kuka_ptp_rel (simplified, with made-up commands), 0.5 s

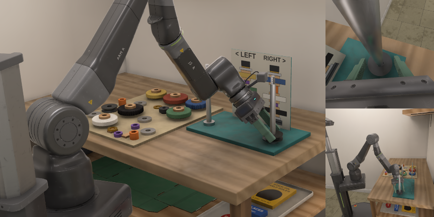R joints 29 51 95 -74 35 -58, 509 -413 41, 3 -64 -76, -100 -4 0, 68. Torso joints 471. Base. Camera -926 -705 617, 87 38 -32, 38 -92 -6

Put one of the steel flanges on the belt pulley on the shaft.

PTP_REL {A1 -1.58, A2 -1.63, A3 1.24, A4 1.76, A5 0.80, A6 -0.39}
